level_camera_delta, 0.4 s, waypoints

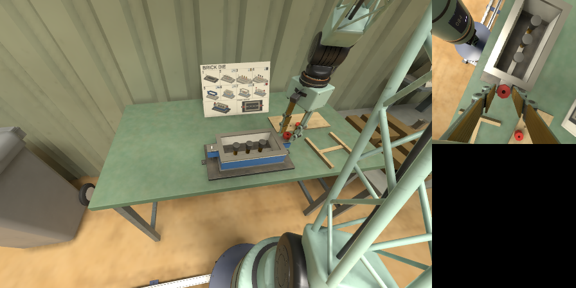R 326 502 522, -1 100 0, -44 0 90, 50. Base. Head -11 48. Camera 648, 0 74 67, 100 0 0

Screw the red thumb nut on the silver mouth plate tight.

R500500500501465500475 B500500500
